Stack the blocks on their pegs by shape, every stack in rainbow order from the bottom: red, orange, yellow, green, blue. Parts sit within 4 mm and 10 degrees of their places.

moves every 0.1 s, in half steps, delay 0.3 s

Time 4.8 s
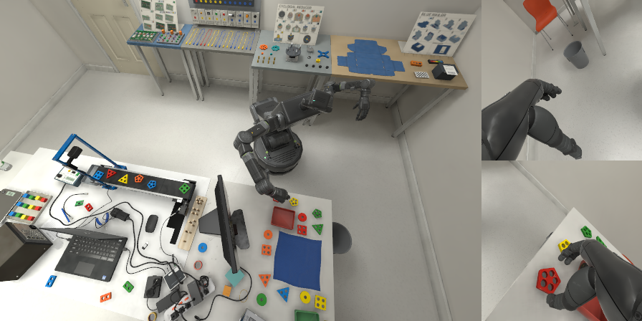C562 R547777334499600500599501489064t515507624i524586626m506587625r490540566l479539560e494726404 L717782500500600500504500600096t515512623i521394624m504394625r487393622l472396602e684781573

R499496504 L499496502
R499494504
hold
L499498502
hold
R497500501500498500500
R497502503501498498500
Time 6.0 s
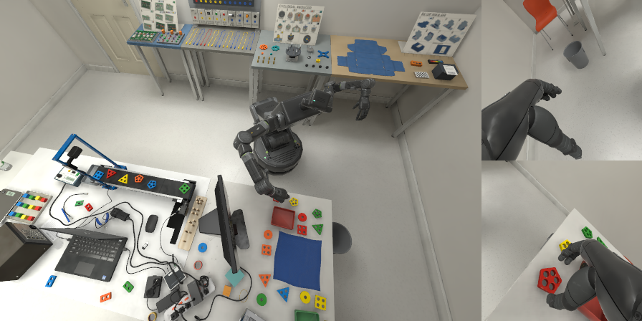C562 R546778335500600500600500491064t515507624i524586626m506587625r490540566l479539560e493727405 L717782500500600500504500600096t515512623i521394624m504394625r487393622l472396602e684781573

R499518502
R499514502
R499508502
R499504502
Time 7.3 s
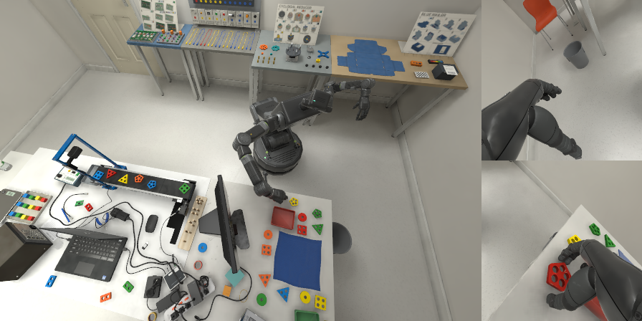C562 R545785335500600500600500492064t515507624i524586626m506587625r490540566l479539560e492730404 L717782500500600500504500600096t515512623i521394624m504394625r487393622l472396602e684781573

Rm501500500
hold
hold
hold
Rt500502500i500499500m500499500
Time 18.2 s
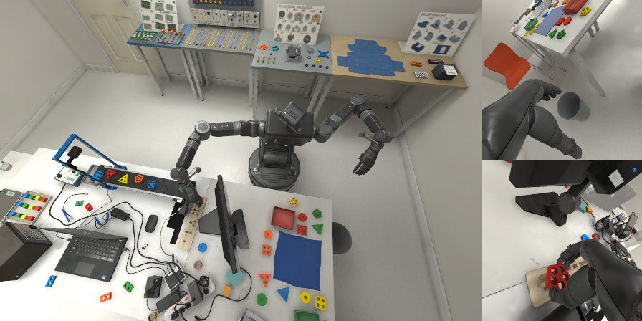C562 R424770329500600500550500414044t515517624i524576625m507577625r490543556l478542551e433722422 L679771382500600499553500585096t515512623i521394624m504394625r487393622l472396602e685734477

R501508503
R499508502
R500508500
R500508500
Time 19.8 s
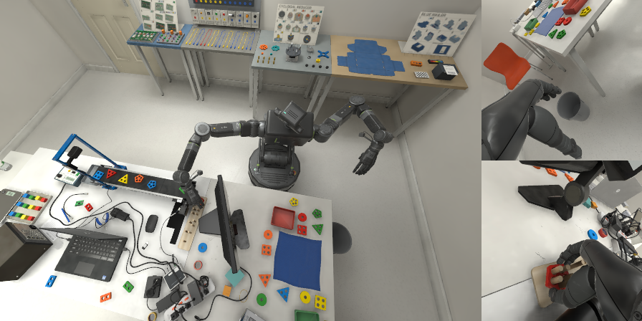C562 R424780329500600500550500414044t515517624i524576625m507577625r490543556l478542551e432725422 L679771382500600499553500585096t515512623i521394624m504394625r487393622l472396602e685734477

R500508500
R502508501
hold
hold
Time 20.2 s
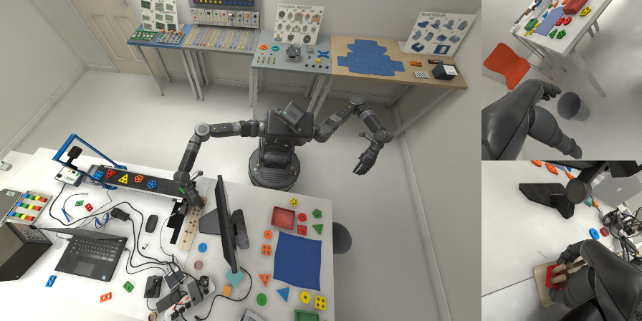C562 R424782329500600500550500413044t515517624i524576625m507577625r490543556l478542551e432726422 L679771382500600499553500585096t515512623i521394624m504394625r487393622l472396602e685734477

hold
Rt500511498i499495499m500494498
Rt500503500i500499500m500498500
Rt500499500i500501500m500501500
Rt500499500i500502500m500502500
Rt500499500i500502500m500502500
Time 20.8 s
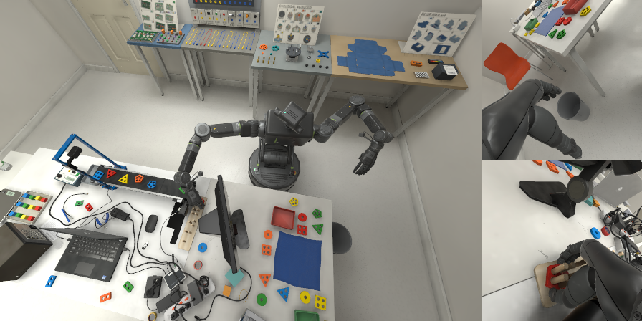C562 R424783329500600500550500414045t515516624i524576625m506577625r490543556l478542551e432726422 L679771382500600499553500585096t515512623i521394624m504394625r487393622l472396602e685734477

Rt500498500i500502500m500502500
Rt500496500i500503500m500503500
Rr500500501l500499501
Rt500498500m500501500r500499502l501498503
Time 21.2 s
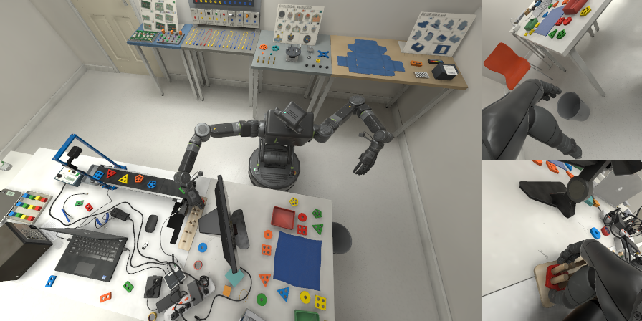C562 R424783329500600500550500414049t515515624i524579625m506579625r490543556l478542551e432726422 L679771382500600499553500585096t515512623i521394624m504394625r487393622l472396602e685734477

Rr500498506l501498505
Ri500501500r500499504l500499503
Rt500501500
Rr500500502l500500502
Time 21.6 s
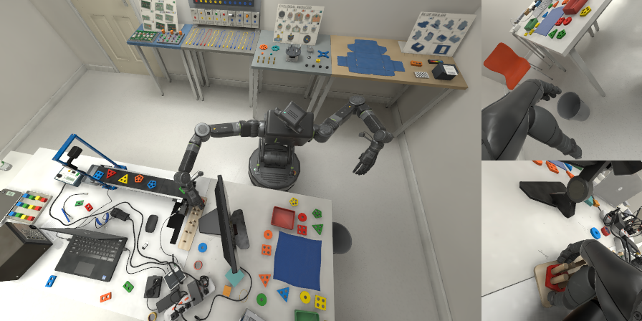C562 R424783329500600500550500414055t515511624i524581625m506582625r490542559l478540554e432726422 L679771382500600499553500585096t515512623i521394624m504394625r487393622l472396602e685734477

hold
R500494500r500500502
R500482500r500500502l500500502
R502464501r500500502
R502436501l501500501
R501416503502498501500r500499501
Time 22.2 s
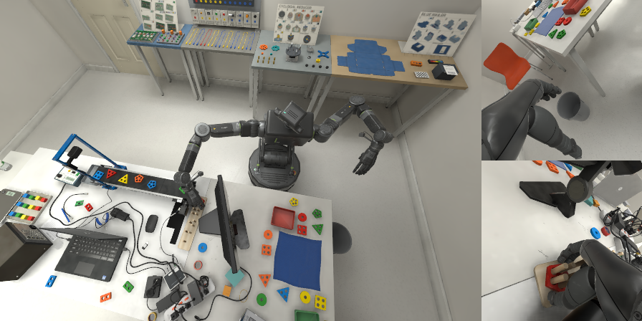C562 R424782329500600500550500414055t515512624i524582625m506582625r490541563l478540557e432726422 L679771382500600499553500585096t515512623i521394624m504394625r487393622l472396602e685734477

R496412509502488501500r500499501l501499501
R492424514500482500500
R490440515500482500500
R492456514500486500500
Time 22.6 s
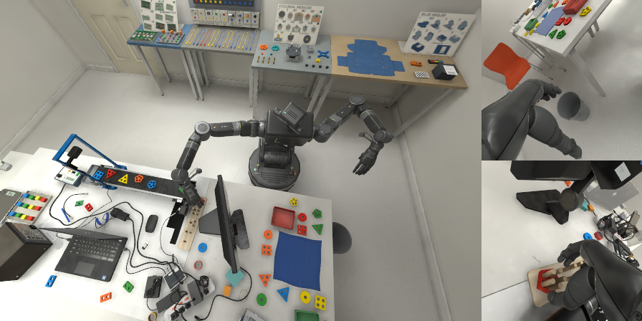C562 R424768330500600500552500414055t515512624i524582625m506582625r490541565l479540559e433721421 L679771382500600499553500585096t515512623i521394624m504394625r487393622l472396602e685734477

R497478507501492498500
R499492504
hold
hold
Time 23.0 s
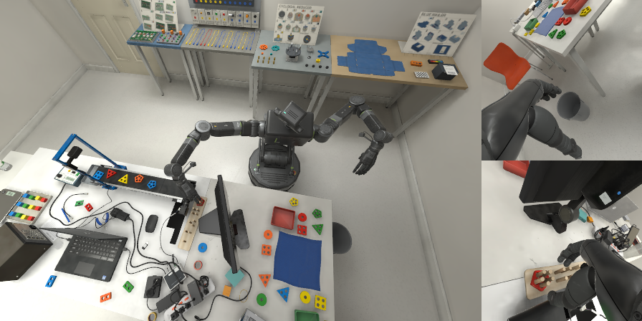C562 R422757332500600500561500421055t515512624i524582625m506582625r490540566l479539560e434718419 L679771382500600499553500585096t515512623i521394624m504394625r487393622l472396602e685734477

B500499500
B502493498
B504483494
R496502499500500500500 B507471489
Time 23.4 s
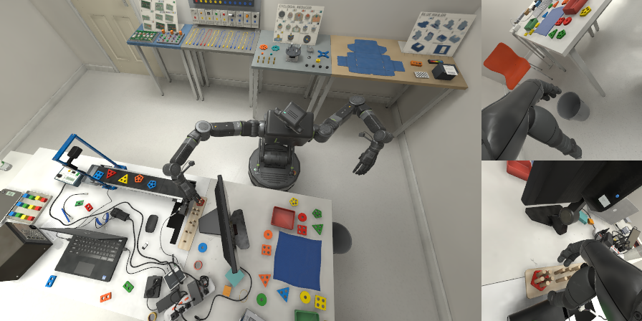C562 R422757333500600500562500421055t515512624i524582625m506582625r490540566l479539560e434718419 L679771382500600499553500585096t515512623i521394624m504394625r487393622l472396602e685734477

B509460485
B511452483
R497500501 B512445481
B513439479
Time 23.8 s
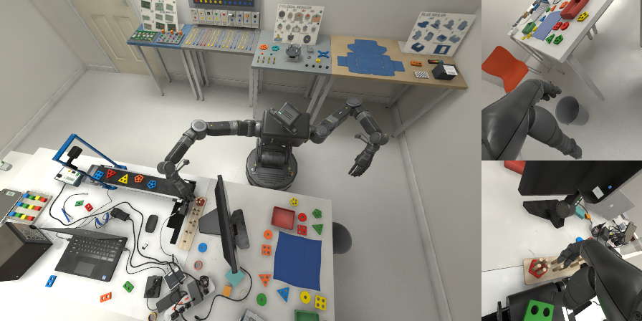C562 R407757336500600500559500420055t515512624i524582625m506582625r490540566l479539560e422718421 L666771378500600499555501583096t515512623i521394624m504394625r487393622l472396602e674734472

B514435477
B514435476
B513438477
B513441479
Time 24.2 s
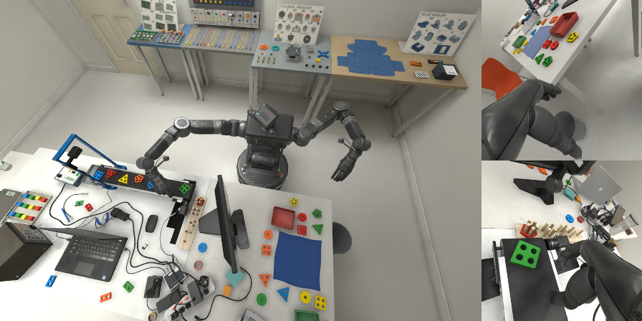C562 R374757344500600500554500416055t515512624i524582625m506582625r490540566l479539560e394718429 L634771370500600499560501580096t515512623i521394624m504394625r487393622l472396602e649734463

B512447481
B510454484
B507464487
B505475491
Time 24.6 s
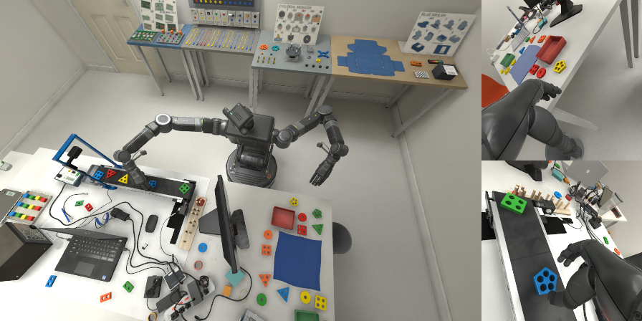C562 R340757355500600500549500413055t515512624i524582625m506582625r490540566l479539560e366718438 L602771364500600499565500576096t515512623i521394624m504394625r487393622l472396602e623734456

B503487495
hold
hold
hold
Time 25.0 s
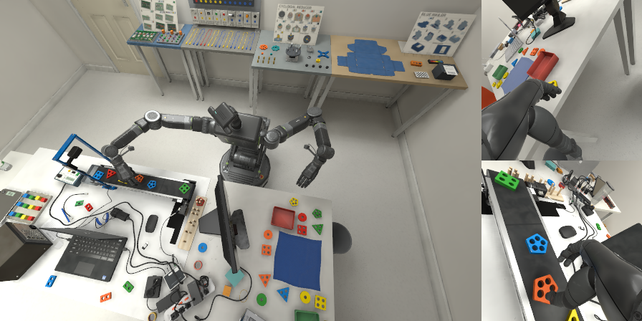C562 R325757361500600500546500411055t515512624i524582625m506582625r490540566l479539560e354718443 L587770362500600499568500574096t515512623i521394624m504394625r487393622l472396602e611734454

hold
hold
hold
hold
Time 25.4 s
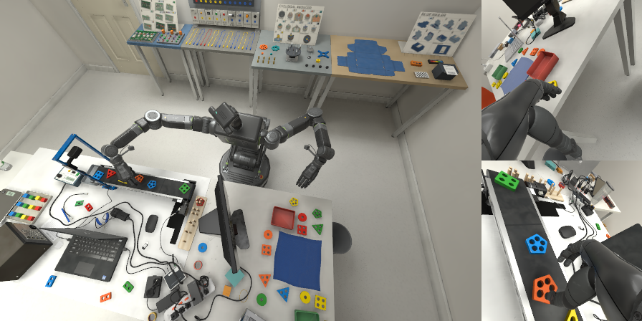C562 R326757360500600500546500411055t515512624i524582625m506582625r490540566l479539560e354718443 L588771362500600499568500574096t515512623i521394624m504394625r487393622l472396602e611734454

hold
R500492504500494500500t500495500i500505500m500505500
R498488510500488500500
R497488514500484500500
R498490516500484500500
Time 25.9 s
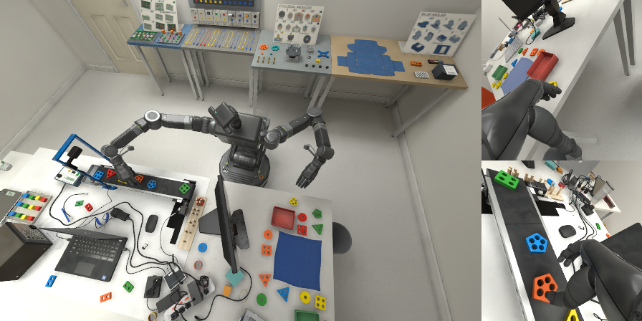C562 R326757360500600500547500412055t515512624i524582625m506582625r490540566l479539560e354718442 L588771362500600499568500574096t515512623i521394624m504394625r487393622l472396602e611734454

R499494515500486500500
R498498512500490500500
R499498508500494500500
hold
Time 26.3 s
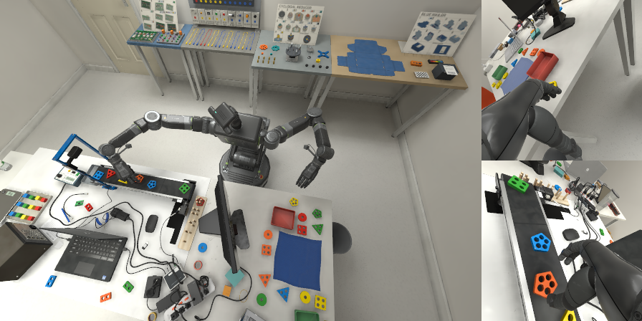C562 R325755363500600500556500417064t515507624i524587625m506587625r490540566l479539560e354718441 L588771362500600499568500574096t515512623i521394624m504394625r487393622l472396602e611734454

hold
R500498500
hold
R502500501
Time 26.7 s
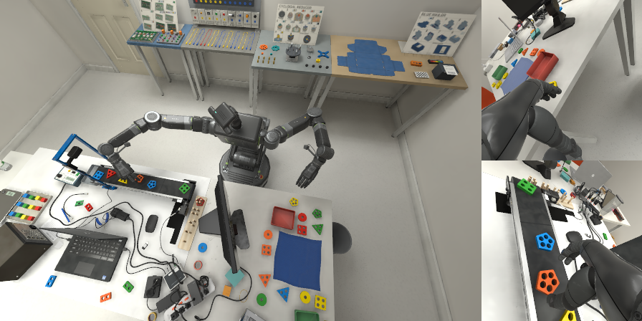C562 R325755364500600500559500420064t515507624i524587625m506587625r490540566l479539560e354718441 L588771362500600499568500574096t515512623i521394624m504394625r487393622l472396602e611734454

R502512501
R499528502
R497538501
R500538500
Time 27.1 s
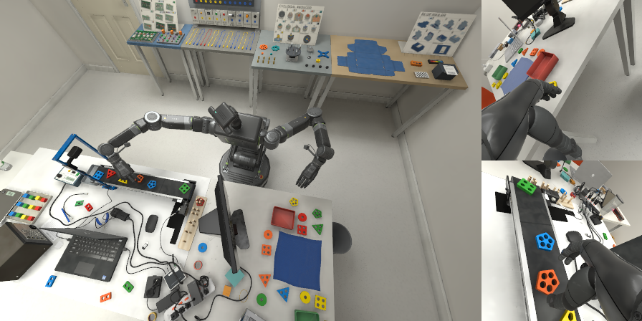C562 R325756364500600500559500420064t515507624i524587625m506587625r490540566l479539560e354718441 L588771362500600499568500574096t515512623i521394624m504394625r487393622l472396602e611734454

R502532501
R499522502
R501512503
R502506501
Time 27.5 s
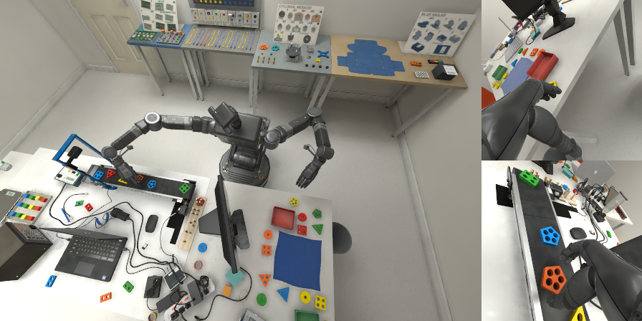C562 R324765364500600500559500420064t515507624i524587625m506587625r490540566l479539560e353721442 L588771362500600499568500574096t515512623i521394624m504394625r487393622l472396602e611734454

hold
hold
Rt500503500i500497500m500497500
Rt500509500i500491500m500492500
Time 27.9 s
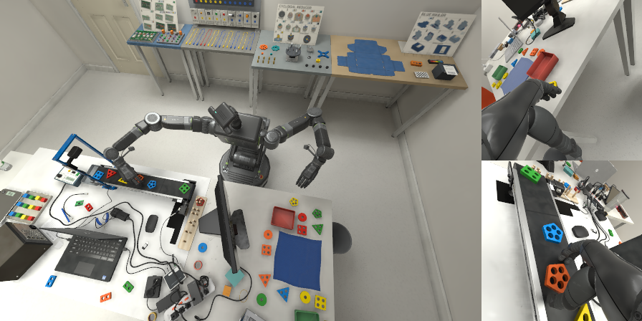C562 R324766364500600500559500420064t515507624i524587625m506586625r490540566l479539560e353722442 L588771362500600499568500574096t515512623i521394624m504394625r487393622l472396602e611734454

Rt500512500i500488500m500488500
Rt500511500i500488500m500488500
Rt500502500i500499500m500499500
Rt501508499i499498499m500499499r500500498l500500498
Rt501515497i499496499m500496498r500500497
Ri499494499r500500497l501500497
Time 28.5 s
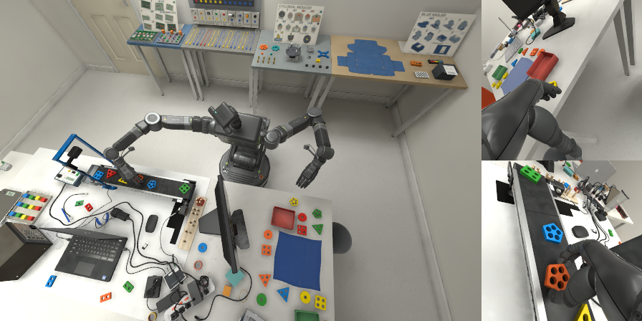C562 R324766364500600500559500420046t515515625i524576626m506577626r490540566l479539560e353722442 L588771362500600499568500574096t515512623i521394624m504394625r487393622l472396602e611734454

Rt501516497i499491499m500492499r500500497
Ri499490499m500491499r500500497l501501497
Rr500500497
Rr500500497l500500498
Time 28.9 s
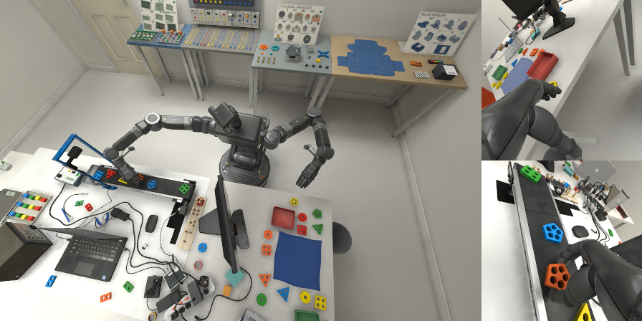C562 R324766364500600500559500420045t515518624i524577625m506578625r490540562l479539556e353722442 L588771362500600499568500574096t515512623i521394624m504394625r487393622l472396602e611734454

R500496500r500501497l500500498
R502482501
R507468498501500503500
R531458491m500492498r500501498l500501499
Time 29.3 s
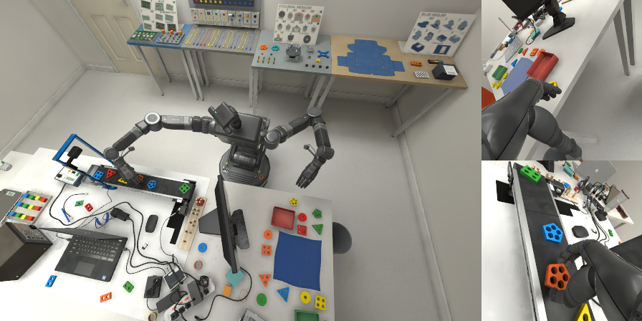C562 R324766364500600500559500420044t515517624i524576625m506577625r490540559l479540554e353722442 L588771362500600499568500574096t515512623i521394624m504394625r487393622l472396602e611734454

R561460480500502500500
R586472471
R600486467500502500500t502516498r499501499l500501499
R608494464500502500500
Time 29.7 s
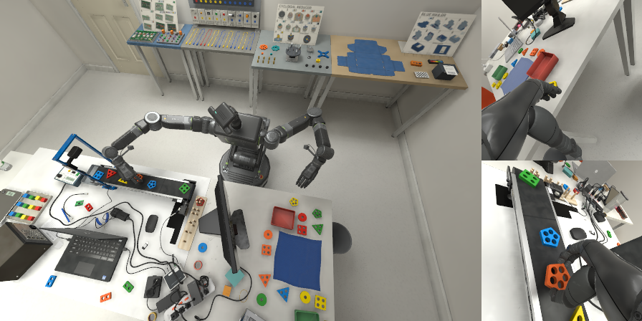C562 R329760363499600500559501419044t515517624i524576625m506577625r490541557l479541552e354719444 L588771362500600499568500574096t515512623i521394624m504394625r487393622l472396602e611734454

R606498463
R606502463498502499500
R606502463498504499500
R606502463
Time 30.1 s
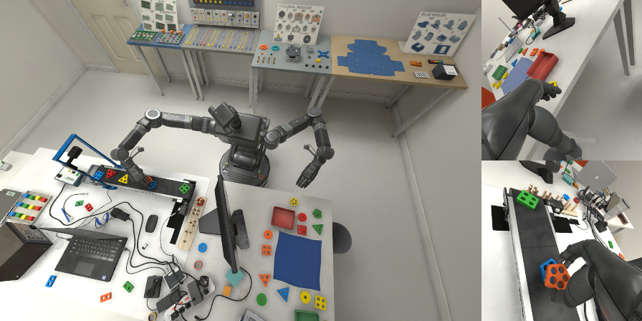C562 R350758355499600501558501419044t515517624i524576625m506577625r490542556l478542551e354717446 L588771362500600499568500574096t515512623i521394624m504394625r487393622l472396602e611734454

R605504465501502498500
R605508465501502498500
R605508465498502499500
R603508466498504499500
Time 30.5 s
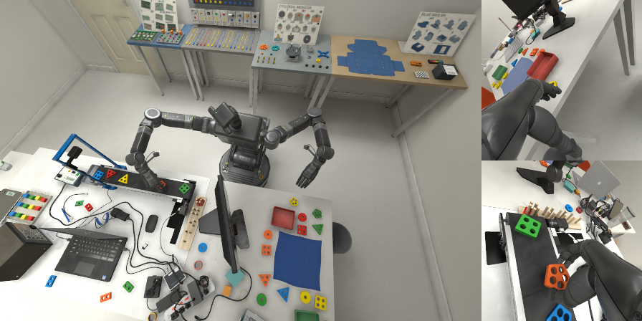C562 R372759347499600500556501417044t515517625i524576625m506577625r490542556l478542551e356712441 L588771362500600499568500574096t515512623i521394624m504394625r487393622l472396602e611734454

R603510464
R603512464
R601514466498502499500
R593516469
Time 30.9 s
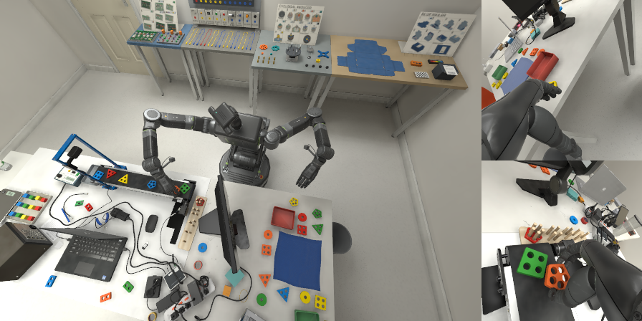C562 R398761338499600501554501416044t515517625i524576625m506577625r490542556l478542551e361704431 L588771362500600499568500574096t515512623i521394624m504394625r487393622l472396602e611734454

R583520472e531490441
R561524480e516510453
R536524490e503520469
R517512496
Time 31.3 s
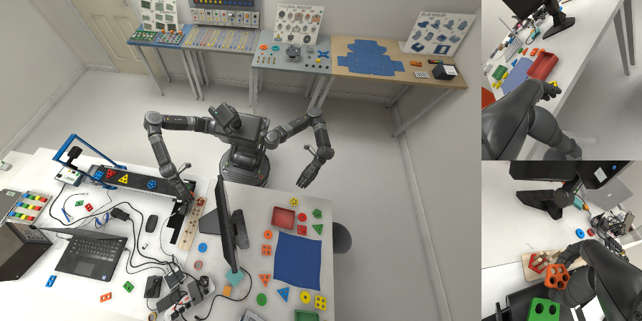C562 R419765331499600500554501416044t515517625i524576625m506577625r490542556l478542551e370698417 L588771362500600499568500574096t515512623i521394624m504394625r487393622l472396602e611734454

R503502499500502500500
hold
R499498504t500516497r500501500
hold
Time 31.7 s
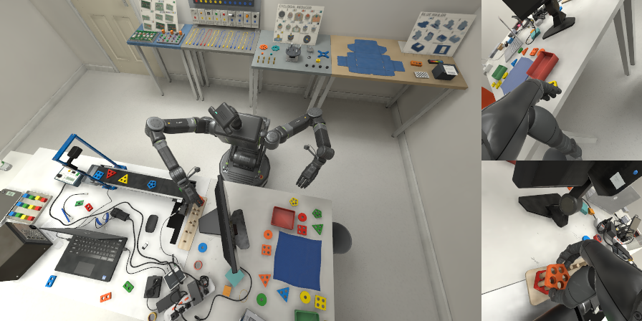C562 R424769329499600500553501415044t515517625i524576625m506577625r490542556l478542551e371700413 L588771362500600500568500574096t515512623i521394624m504394625r487393622l472396602e611734454

hold
R497500501499500497500
R497502501499502497500e490512503
R497506503e489518500
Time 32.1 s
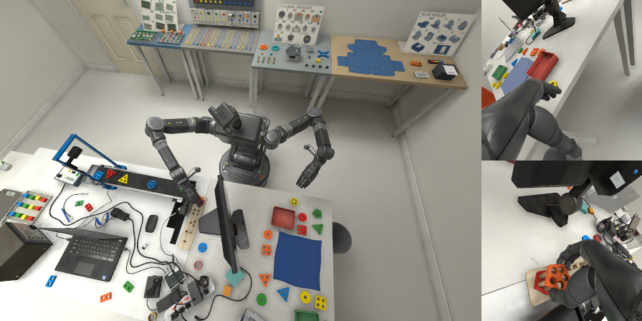C562 R424769329499600501553501415044t514517624i524576625m506577625r490543556l478542551e371700413 L588771362500600500568500574096t515512623i521394624m504394625r487393622l472396602e611734454

R499508504e493516497
R499510502e494510498
R499508502498500499500
R499508502
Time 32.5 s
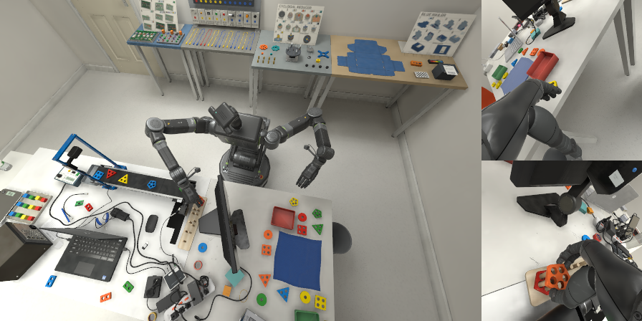C562 R423770329500600500552500415044t514517624i524576625m506577625r490543556l478542551e369703413 L588771362500600500568500574096t515512623i521394624m504394625r487393622l472396602e611734454

R499510502
R499510502
R499510502
R499510502
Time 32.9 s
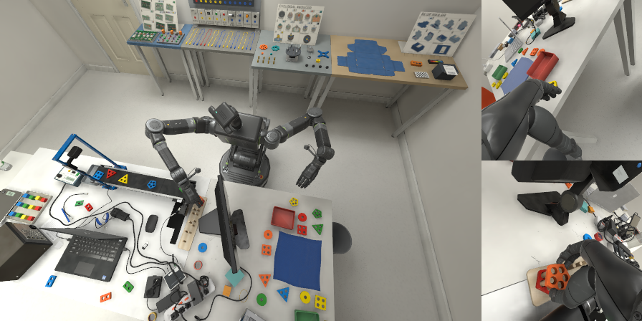C562 R423772329500600500552499415044t514517624i524576625m506577625r490543556l478542551e368704412 L588771362500600500568500574096t515512623i521394624m504394625r487393622l472396602e611734454

R499510502
R499510502t502516497
R499508502
R499508502
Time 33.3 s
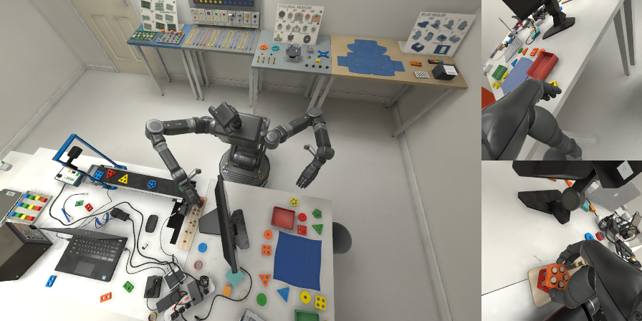C562 R423775329500600500552499415044t514517624i524576625m506577625r490543556l478542551e368705412 L588771362500600500568500574096t515512623i521394624m504394625r487393622l472396602e611734454

R499508502
R499510502
R499510502
R499510502
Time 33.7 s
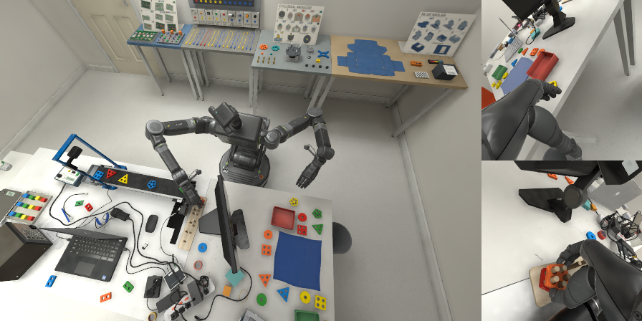C562 R423777329500600500552499415044t515517624i524576625m506577625r490543556l478542551e369705411 L588771362500600500568500574096t515512623i521394624m504394625r487393622l472396602e611734454

R499508504e496510499
R499504504e496510499
R499500502e496508500
hold
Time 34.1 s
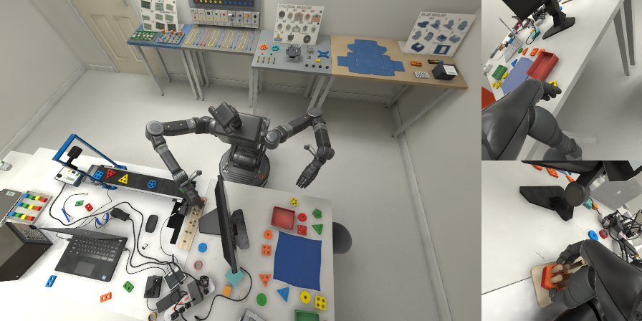C562 R423780329500600500552499415044t515517624i524576625m506577625r490543556l478542551e368706411 L588771362500600500568500574096t515512623i521394624m504394625r487393622l472396602e611734454

hold
hold
hold
hold
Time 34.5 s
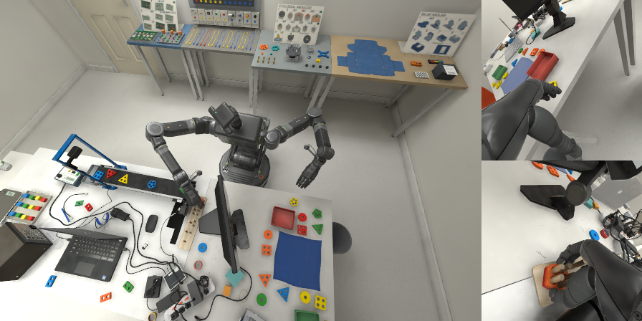C562 R423780329500600500552499415044t515517624i524576625m506577625r490543556l478542551e368707410 L588771362500600500568500574096t515512623i521394624m504394625r487393622l472396602e611734454

R497498501
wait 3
Rt501508499i499496499m500496499
Rt499500500i500499500m500499500
Rt500499500i500501500m500501500
Rt500499500i500502500m500502500
Rt500499500i500503500m500503500
R499496504t500498500i500503500m500503500
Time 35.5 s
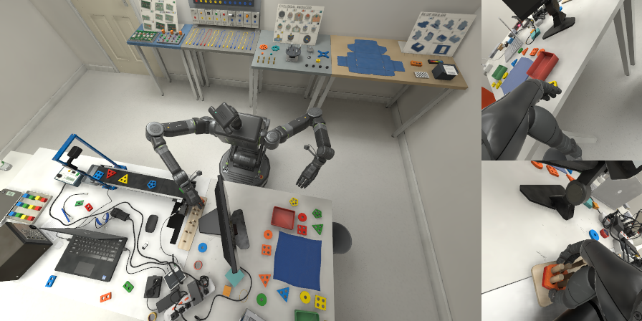C562 R423780329500600500552499415047t515515624i524577625m506577625r490543556l478542551e368707410 L588771362500600500568500574096t515512623i521394624m504394625r487393622l472396602e611734454

R499484504t500496500i500503500m500503500
R499468502t500497500i500503500r500499502l500499501
R499442504r500498506l500499503
R495426513i499501500r500499505l500499503
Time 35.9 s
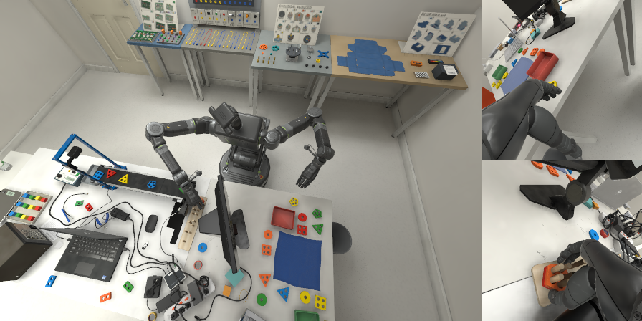C562 R423779329500600500552499415053t515513624i524580625m506581625r490543556l478542551e368707411 L588771362500600500568500574096t515512623i521394624m504394625r487393622l472396602e611734454

R483434545500494500500i499500500l501499505
R473450575502488501500r500500502
R465462592500486500500t500501500r500500502l500500503
R463468597500484500500r500500502l500500502
